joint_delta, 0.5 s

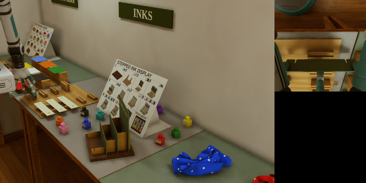R joints -55 36 127 -6 16 23, 297 328 926, 4 0 -100, 78 62 3, 153, tips 0 -119 127, 110 -36 130, 54 73 146, -26 35 148, -86 -27 147. Torso joints 823. Base. Camera -112 -1412 1617, 53 75 -38, 82 -57 0

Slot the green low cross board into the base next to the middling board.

R539453546503500468485t500500499i502499498m499505499r506491498l497503499 B500500500
